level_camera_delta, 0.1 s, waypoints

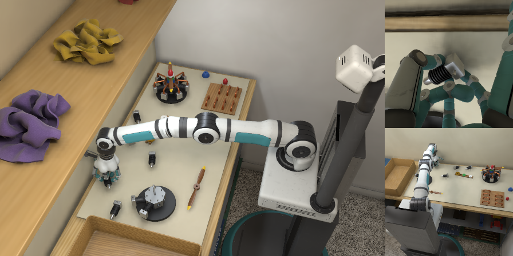R -377 1441 1012, -13 99 -6, 94 15 32, 33, tips 0 -24 147, 109 -31 133, 14 20 147, -14 21 147, 20 7 93. Base. Camera 1487, 0 74 67, 100 0 0

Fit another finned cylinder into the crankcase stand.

R550470490500476500482t500510495i506495493m501493497r499494498l500500500 B500500500
